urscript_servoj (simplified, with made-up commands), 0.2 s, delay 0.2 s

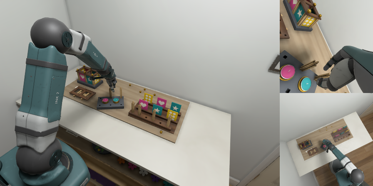R joints -17 26 111 5 -16, 597 169 133, 7 -15 -99, 87 49 -1, 14, tips 15 27 124, 15 68 125, 7 44 74. Torso joints 604. Base. Camera -7 -368 724, 69 39 -62, 52 -85 4
servoj([-0.2940, 0.4516, 1.9415, 0.0955, -0.2716])
rq_move(218)
set_thumb([0.015, 0.027, 0.124])
set_index([0.015, 0.068, 0.125])
set_middle([0.007, 0.044, 0.074])
set_torso([0.604])
set_base([0.000, 0.000, 0.0000])

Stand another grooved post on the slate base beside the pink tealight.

servoj([-0.1209, 0.3408, 2.0728, 0.0801, -0.1972])
set_index([0.015, 0.067, 0.125])
set_middle([0.006, 0.043, 0.074])
set_base([0.000, 0.000, 0.0003])
